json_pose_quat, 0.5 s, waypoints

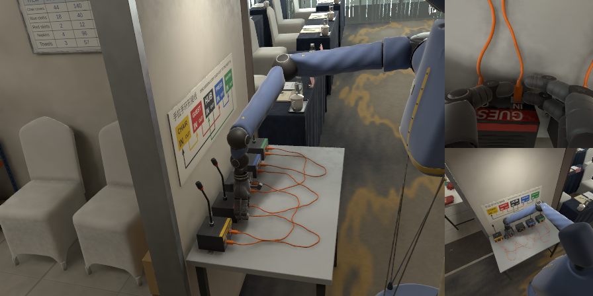R 807 71 28, 0 5 -100, 7 100 5, 14, tips 0 -19 159, 15 18 160, -15 18 160. Base. Camera 531 1491 1085, 21 -87 -45, -98 -18 -10
{"arm": {"position": [0.807, 0.071, 0.028], "rotation": [0.002, -0.037, -0.999, -0.024], "gripper": 0.014, "thumb": [0.000, -0.019, 0.159], "index": [0.015, 0.018, 0.160], "middle": [-0.015, 0.018, 0.160]}, "base": [0.000, 0.000, 0.000]}

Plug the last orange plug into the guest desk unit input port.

{"arm": {"position": [0.797, 0.072, 0.051], "gripper": 0.030, "thumb": [0.000, -0.028, 0.159], "index": [0.015, 0.026, 0.160], "middle": [-0.015, 0.026, 0.160]}}
